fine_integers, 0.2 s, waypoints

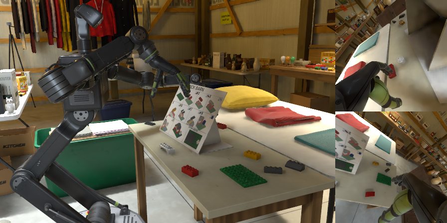R 373 -399 311, 0 0 -100, 100 0 0, 96, tips 15 -12 123, 21 106 124, 4 106 125, -13 107 122, -28 104 102. L 640 239 66, 1 -1 -100, -62 78 -1, 76, tips 15 -1 124, 24 -92 126, 6 -92 125, -10 -40 66, -22 -39 59. Base. Camera 299 -1438 496, 6 97 -23, 100 -7 -3
37302,-39934,31113,22205,22203,36,9600,1494,-1202,12307,2111,10564,12424,395,10632,12533,-1254,10668,12163,-2815,10435,10223,63963,23911,6570,-10389,29603,-127,7599,1504,-115,12409,2392,-9208,12566,610,-9221,12537,-971,-4013,6629,-2162,-3859,5945,0,0,0

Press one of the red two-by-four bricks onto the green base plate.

37642,-39916,30981,22216,22218,-12,9600,1492,-1200,12307,2112,10562,12425,393,10631,12533,-1256,10666,12164,-2816,10434,10224,64223,23869,6351,-10422,29649,-111,7603,1519,-169,12488,2385,-9181,12546,638,-9234,12535,-1052,-4019,6592,-2142,-3860,5935,2669,481,-590
